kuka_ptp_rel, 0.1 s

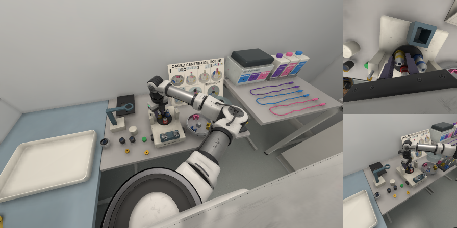R joints 64 83 -91 106 -97 91 19, 720 -93 875, 0 0 -100, 39 -92 0, 32. Torso joints 663. Base. Head -17 50. Camera 243 -23 1450, 61 -19 -77, -30 -95 0

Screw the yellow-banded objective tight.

PTP_REL {A1 -0.05, A2 0.54, A3 -0.39, A4 -0.06, A5 0.50, A6 -0.56, A7 -11.60}
